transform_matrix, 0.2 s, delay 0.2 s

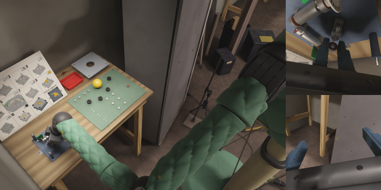R 243 -120 693, 80 58 -14, 59 -73 34, 110. L 688 821 903, 32 38 -87, -76 65 0, 18. Base. Camera -17 894 1983, 44 -45 -78, -70 -72 3
right matrix: -0.095 0.593 0.799 0.243 0.360 -0.728 0.583 -0.120 0.928 0.343 -0.144 0.693; gripper: 0.110
left matrix: -0.561 -0.762 0.324 0.688 -0.659 0.648 0.382 0.821 -0.501 0.000 -0.866 0.903; gripper: 0.018
base: 0.000 0.000 0.000

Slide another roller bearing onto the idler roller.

right matrix: -0.095 0.593 0.799 0.243 0.360 -0.728 0.583 -0.120 0.928 0.343 -0.145 0.693
left matrix: -0.561 -0.762 0.324 0.688 -0.660 0.648 0.381 0.821 -0.500 0.000 -0.866 0.894; gripper: 0.000
